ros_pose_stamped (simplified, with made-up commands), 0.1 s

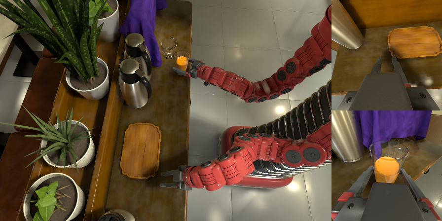R 656 -257 56, 70 -57 -42, -63 -78 0, 80. L 702 339 104, 64 0 -77, 0 -100 0, 30. Camera 698 458 1002, 2 -42 -91, -100 -7 1
right_pose: {position: {x: 0.6556, y: -0.2567, z: 0.0561}, orientation: {x: 0.795, y: -0.282, z: 0.506, w: 0.179}}
right_gripper: {position: 0.0795}
left_pose: {position: {x: 0.7019, y: 0.3394, z: 0.1043}, orientation: {x: 0.940, y: 0.001, z: 0.342, w: 0.001}}
left_gripper: {position: 0.0302}

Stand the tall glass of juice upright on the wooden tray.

right_pose: {position: {x: 0.6553, y: -0.2570, z: 0.0560}, orientation: {x: 0.796, y: -0.281, z: 0.506, w: 0.179}}
right_gripper: {position: 0.0395}
left_pose: {position: {x: 0.7018, y: 0.3395, z: 0.1044}, orientation: {x: 0.940, y: 0.001, z: 0.342, w: 0.001}}
